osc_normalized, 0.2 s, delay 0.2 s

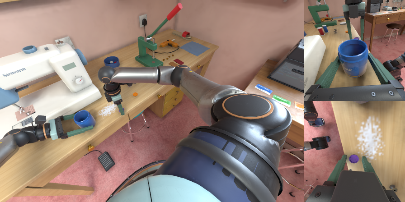R 465 -175 772, -1 -1 -100, 97 -26 0, 46. L 507 -17 789, -16 -92 -37, -99 17 0, 80. Camera 94 -52 1283, 45 -43 -78, -69 -72 0

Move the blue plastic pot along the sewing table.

[0.001, 0.001, 0.003, -0.009, 0.004, -0.001, 0.84, 0.002, 0.004, 0.001, 0.000, 0.000, 0.000, -0.04]
